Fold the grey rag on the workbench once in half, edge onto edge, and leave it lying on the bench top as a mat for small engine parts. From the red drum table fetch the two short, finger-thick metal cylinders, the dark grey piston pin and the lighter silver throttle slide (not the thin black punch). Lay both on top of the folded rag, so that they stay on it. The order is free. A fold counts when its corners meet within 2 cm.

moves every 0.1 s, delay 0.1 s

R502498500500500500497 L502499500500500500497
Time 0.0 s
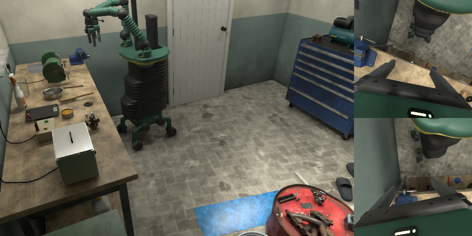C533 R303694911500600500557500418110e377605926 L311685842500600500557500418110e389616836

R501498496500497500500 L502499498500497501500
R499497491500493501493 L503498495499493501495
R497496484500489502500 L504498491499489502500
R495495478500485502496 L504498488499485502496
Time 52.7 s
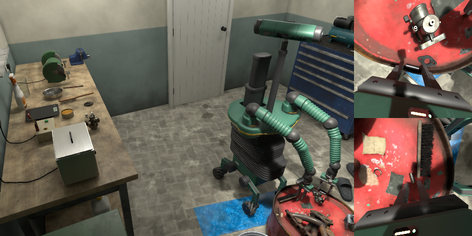C533 R743897585500600500446500584027e702764602 L794897599500600500426500567057e779759633

R500504500 L499503500
R500504500 L500503500
R500504501 L499504500
R500504500 L499504500
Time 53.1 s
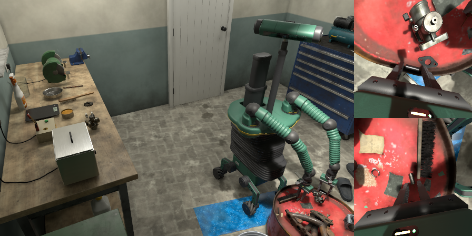C533 R743899585500600500446500584027e701768603 L794899599500600500426500567057e778762634

R499505500 L500503500
R499504500 L500503501
R499504500 L500503501
R499504500 L499503501
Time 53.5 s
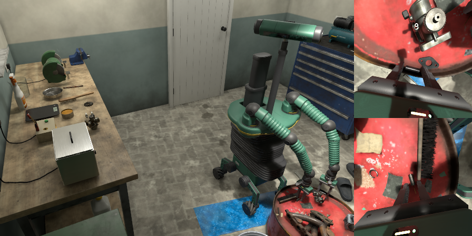C533 R743902585500600500446500584027e700771604 L794902599500600500426500567057e778765634

R500503500 L499502500
hold
hold
R499498500500499499473 L500498501500500500460
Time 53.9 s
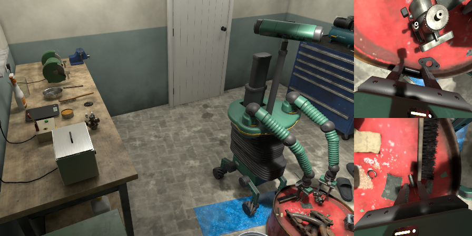C533 R743904585500600500446500584027e699774606 L794903599500600500426500567057e777767635

L500498501500500500460
L500498500500500500460
L499498500500500499490
L499498500500500499490
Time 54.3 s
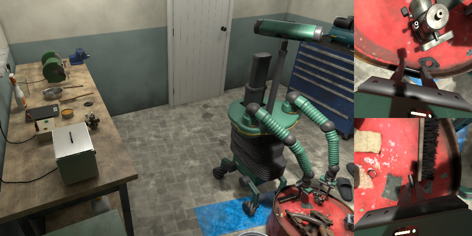C533 R743904585501600500445500584014e699773605 L794903599500600500426500567046e777767635

L499498501500500500490
hold
hold
hold
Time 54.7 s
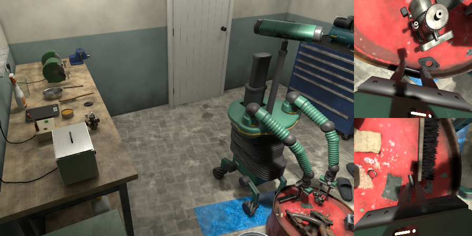C533 R743904585501600500445500584014e699773605 L794903600500600500426500567045e777766635

L500498500
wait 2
R500497501
R500493501 L499493500
R499488500 L499487500
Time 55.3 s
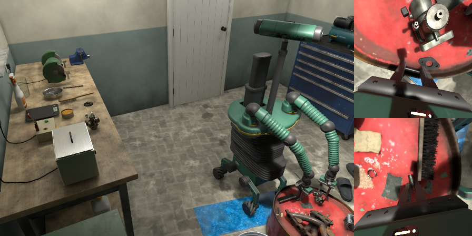C533 R743903585501600500445500584014e699773605 L794903600500600500426500567045e777766635

R499482500 L500481500
R499477501 L499477500
R499470501 L499470500
R499464500 L499464500
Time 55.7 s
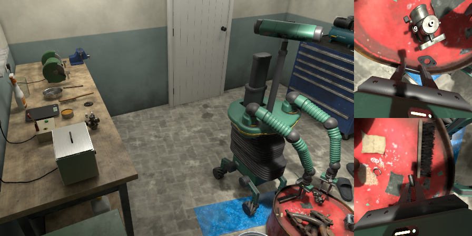C533 R743896585501600500445501584014e702764602 L794895599500600500426501567045e778758633

R499457500 L499457500
R498452501500501501500 L498452500
R496449500500503501500 L495449500501502500500e501453501
R494448498500505500500 L492448499501506499500e498452503
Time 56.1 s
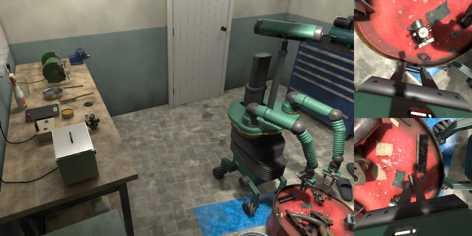C533 R743880585501600499446501584014e704745599 L794880599501600499426501567045e780740631

R490447496500509499500 L488447497500511499500e492452502
R486447495500513498500 L484447496500515498500e487452503
R485447495500515498500 L481447496500517498500
R484447494500515498500 L481447496500518497500
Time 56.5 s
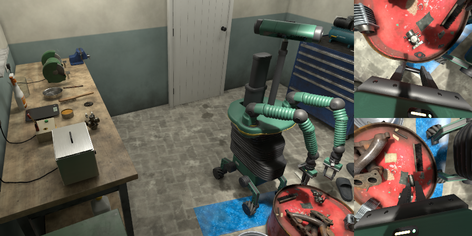C533 R738856583503600498459503591014e701722599 L788855598503600499439503579045e776719632

R484447494500515498500 L480447495501518497500
R483447493500515498500 L480448495501518498500
R484447494500515498500 L480448495500517498500
R484448494500516498500 L480448496500517498500
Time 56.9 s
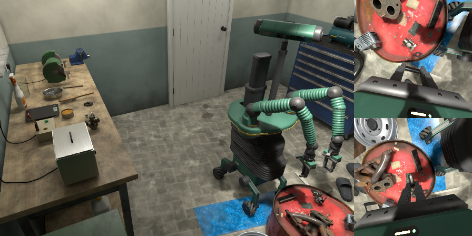C533 R733836581506600497478505597014e692701601 L781836596506600498458505591045e768699636

R484448494500516498500 L480448495500518497500e487467522
R484447493500515498500 L480448495500518497500
R485447493500515498500 L480448495500517498500
R484448494500515498500 L480448495501517498500
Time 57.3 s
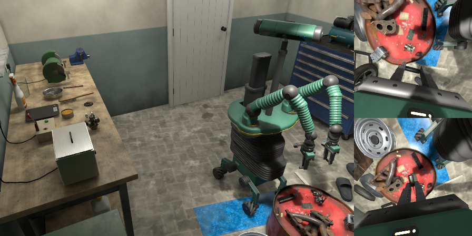C533 R725812578509599494503506600014e680684607 L772811594510599494487507599045e761684645

R484448494500515498500 L480447495501517498500
R484447493500515498500 L481447495500517498500
R484447493500515498500 L481448495500518498500
R484447494500515498500 L480448494500518498500
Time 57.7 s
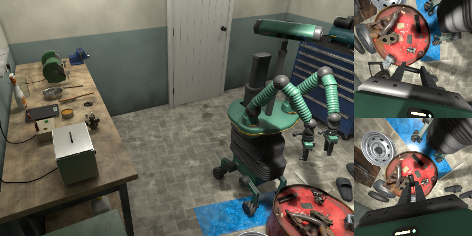C533 R718790575511599491526506596014e667671617 L764789592512599492512507599045e753673657

R484448494499515498500 L480448494500517498500
R484447493499515498500 L480448495500517497500e485489521
R484447493500515498500 L480448495500517497500
R484447493500515498500 L480447495500517498500
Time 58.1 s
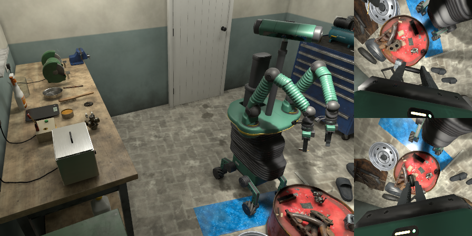C533 R712768572512598487547506588014e656665629 L756768590514598488537506593045e746667667

R484448493500515498500 L480447494500517498500
R484447493500515498500 L481448494500517498500
R484447493499515498500 L480448495500518498500
R484447493499515498500 L480448495500518498500
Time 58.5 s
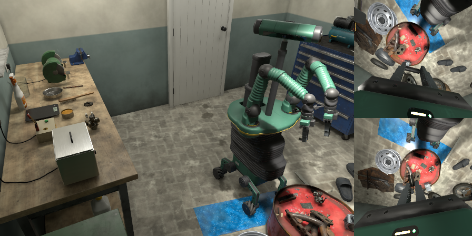C533 R705746569513598484565504576014e648662638 L747746587513598485560504580045e738664674

R484447493499515498500 L480448495500517498500
R484447493500515498500 L481448495499517497500
R484448493500516498500 L481448495499517497500
R485449493499515498500 L481449495500517498500
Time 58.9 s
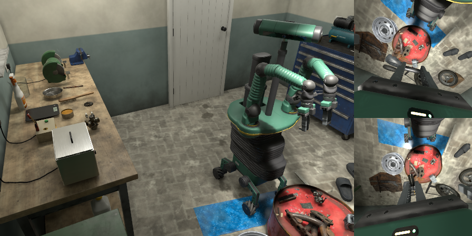C533 R698724566512597481580502559014e644662643 L739724585513597480579502562045e735663676

R487457494499512498500 L484457495500514498500
R490468496500509499500 L489468496500510499500
R495482498500505500500 L494483498500505499500
R499493499 L498494500500502500500
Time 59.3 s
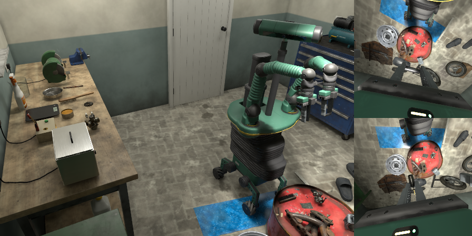C533 R693708564511597478589500545014e644662643 L733708583512597478589500546045e736664673

hold
hold
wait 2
L501499501
R501499502
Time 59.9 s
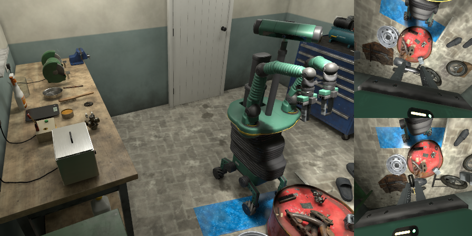C533 R693707564511597478589500545014e645662642 L732708583511597478589500546045e736664672

hold
hold
hold
hold
B498498499
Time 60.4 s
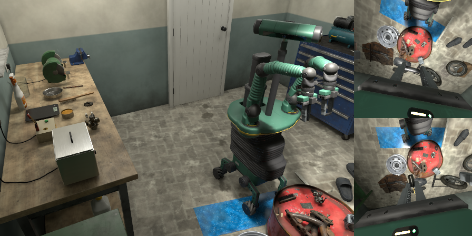C533 R693708564511597478589500545014e645662642 L733708583511597478589500546045e736664672

B495495497
B492492496
R497498501 B489489494
B486486493
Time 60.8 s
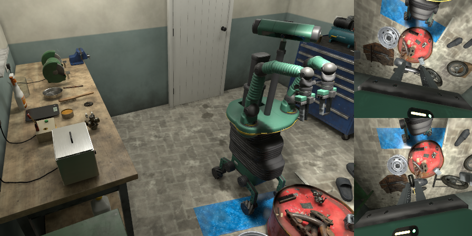C533 R689707565510597478590500544014e642662644 L729708584511597478589500545045e734664673

B484484491
B481482490
B478480489
B476477487
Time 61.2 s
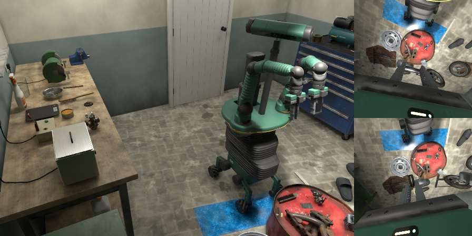C533 R676708568510597478591500542014e631662648 L716708586510597478591500542045e724664674

B474474486
B471472485
B469470484
B467468482
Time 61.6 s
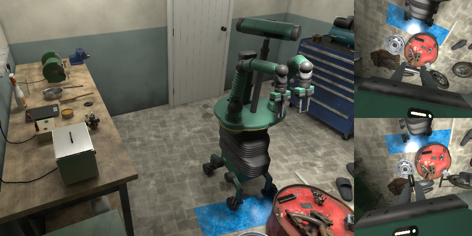C533 R655708574509597477593500538014e615662655 L696708590509597478592500538045e709664678

B465466481
B462464480
B460462479
B458460478
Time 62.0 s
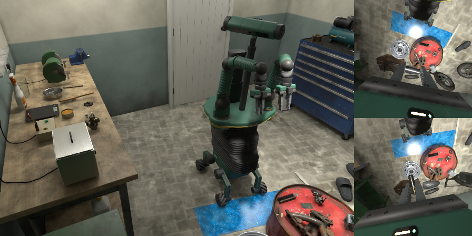C533 R631708582508597477594500533014e593662666 L673708595508597477594500533045e688664683

B457459477
B455458476
B453456476
B452454475
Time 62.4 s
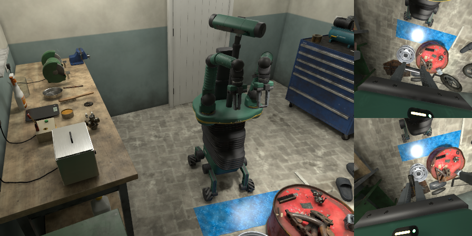C533 R595708596506597476597500525014e568662681 L638708607506597477597500526045e663664692

B451453474
B450453473
B449452473
B448451473
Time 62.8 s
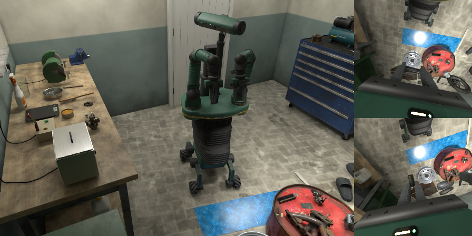C533 R560708614504597476598500517014e540662701 L604708621505597476598500518045e636664703

B446450472
B446449471
B446448471
B446448472
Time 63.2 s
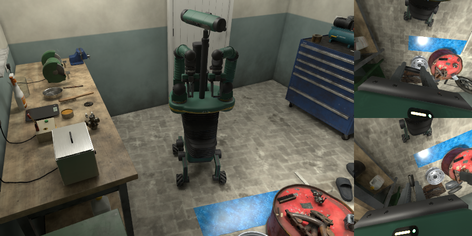C533 R524707636502597475600500509014e512662724 L568708639502597476600500509045e608664718

B445449472
B445449471
B445449471
B446449472
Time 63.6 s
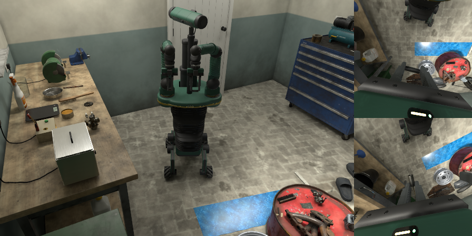C533 R494708658500597475600500501014e485662750 L538708658501597476600500502045e581664736

B446449472
B447450472
B447450472
B448451472
